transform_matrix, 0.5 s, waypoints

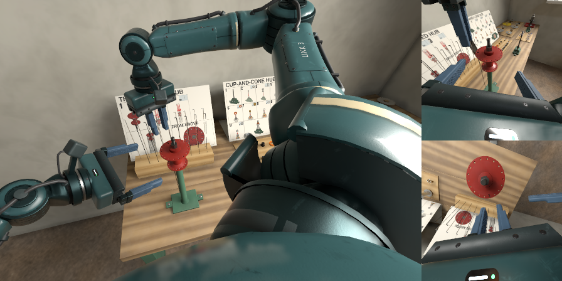R 421 -314 337, -3 0 -100, 18 98 0, 22. L 372 -209 314, -17 -92 -34, -94 25 -21, 110. Base. Head -55 43. Camera 76 -68 659, 42 -60 -68, -82 -57 0
right matrix: -0.984 0.177 -0.031 0.421 0.177 0.984 0.001 -0.314 0.030 -0.004 -1.000 0.337; gripper: 0.022
left matrix: -0.280 -0.944 -0.173 0.372 -0.284 0.254 -0.924 -0.209 0.917 -0.209 -0.340 0.314; gripper: 0.110
base: 0.000 0.000 0.000
head: -0.965 0.750

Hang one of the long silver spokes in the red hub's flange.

right matrix: -0.672 0.741 -0.014 0.522 0.740 0.672 0.015 -0.322 0.021 -0.001 -1.000 0.342
left matrix: -0.279 -0.944 -0.174 0.373 -0.284 0.254 -0.924 -0.209 0.917 -0.208 -0.339 0.314
head: -0.964 0.750
